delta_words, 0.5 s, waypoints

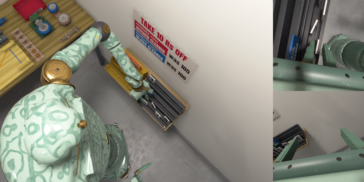R 95 1152 -70, 80 29 52, 49 18 -85, 110. L 55 1267 345, 31 89 -33, -72 0 -69, 21. Base. Camera 1373, 0 95 30, 100 0 0

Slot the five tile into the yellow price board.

L down 29 away 2 tipaway 1 ccw 1 B500500500
